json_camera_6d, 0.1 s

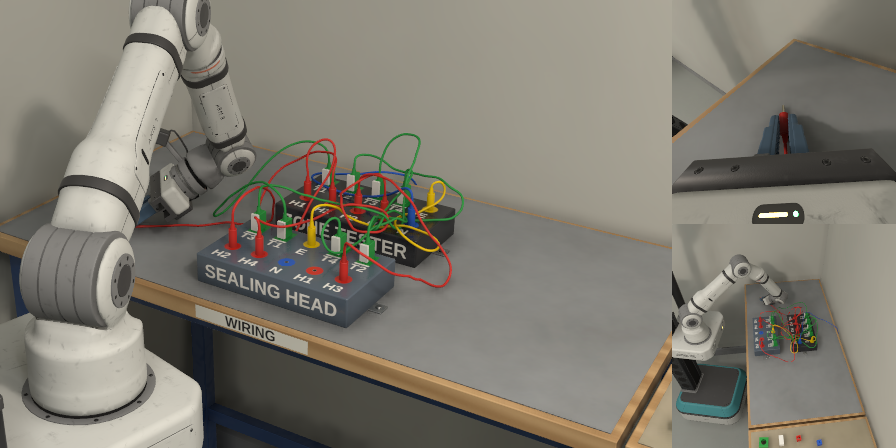R -362 -2 1811, -83 55 11, -17 -43 89, 11. Base. Camera 805, 2 -90 -43
{"arm": {"position": [-0.362, -0.002, 1.811], "rotation": [-0.532, -0.720, -0.446, -0.166, -0.428, 0.888], "gripper": 0.011}, "base": [0.000, 0.000, 0.000]}

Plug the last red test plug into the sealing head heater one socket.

{"arm": {"position": [-0.361, -0.006, 1.808], "rotation": [-0.538, -0.717, -0.443, -0.168, -0.423, 0.890], "gripper": 0.000}, "base": [0.000, 0.000, 0.000]}
